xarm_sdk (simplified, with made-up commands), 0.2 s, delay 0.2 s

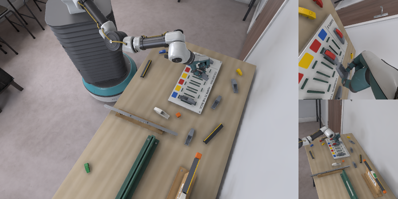R 576 -666 88, 34 -48 -81, 82 58 0, 9, tips 15 29 124, 16 61 126, 7 44 63, -10 42 56, -22 41 51. Base. Camera 225 -1119 825, 6 45 -89, 98 -21 -4
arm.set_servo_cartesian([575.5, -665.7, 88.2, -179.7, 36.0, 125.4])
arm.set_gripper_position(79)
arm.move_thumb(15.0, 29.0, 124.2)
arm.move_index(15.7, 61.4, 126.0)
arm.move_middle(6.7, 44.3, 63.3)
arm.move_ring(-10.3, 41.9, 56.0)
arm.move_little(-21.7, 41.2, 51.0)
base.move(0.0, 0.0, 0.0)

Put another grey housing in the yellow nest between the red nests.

arm.set_servo_cartesian([566.4, -655.9, 57.2, -180.3, 35.4, 139.3])
arm.set_gripper_position(0)
arm.move_thumb(15.9, 40.2, 121.0)
arm.move_index(17.4, 50.0, 122.0)
arm.move_middle(6.6, 44.3, 63.2)
arm.move_ring(-10.1, 41.8, 56.4)
arm.move_little(-21.2, 41.2, 51.0)
base.move(0.1, 0.1, 0.0)
